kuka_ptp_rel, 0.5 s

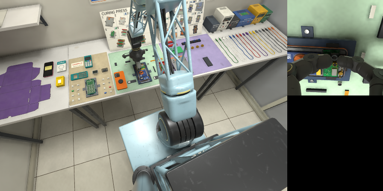R joints 6 39 3 115 -5 27 7, 648 -43 31, 0 -1 -100, 99 -12 0, 7, tips 0 -18 158, 30 115 165, 0 13 160, -30 110 168. Torso joints 502. Base. Camera -2 179 831, 42 -18 -89, -39 -92 0

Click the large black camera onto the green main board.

PTP_REL {A1 0.56, A2 0.52, A3 0.43, A4 0.04, A5 0.27, A6 -0.67, A7 -0.45}
GRIP(0.0)
SET_thumb({thumb_x 0.0, thumb_y 0.8, thumb_z -1.0})
SET_index({index_x 0.0, index_y -5.2, index_z 3.2})
SET_middle({middle_x 0.0, middle_y -1.1, middle_z -1.0})
SET_ring({ring_x 0.0, ring_y -8.9, ring_z 5.5})
